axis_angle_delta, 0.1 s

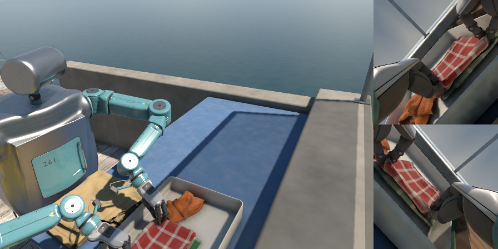R 586 -106 42, 25 2 -97, 94 22 25, 0, tips 14 34 125, 21 47 125, 5 50 126. L 575 68 42, 25 1 -97, -97 9 -24, 0, tips 15 -35 125, 22 -48 125, 5 -47 126. Base. Camera 1040 -424 752, -51 73 -46, 83 56 -3

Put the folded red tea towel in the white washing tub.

right position: -0.1 -0.1 -0.1; rotation: -0.50 0.86 -0.04 0.7; thumb: 0.6 3.9 -1.9; index: -0.3 -2.2 -1.2; middle: 0.0 -1.5 -0.8
left position: -0.2 0.1 -0.1; rotation: 0.51 0.85 -0.14 0.2; gripper: 0.0; thumb: 0.5 -3.8 -1.9; index: -0.4 2.4 -1.3; middle: 0.0 1.2 -0.7
base: 0.0 0.0 0.0
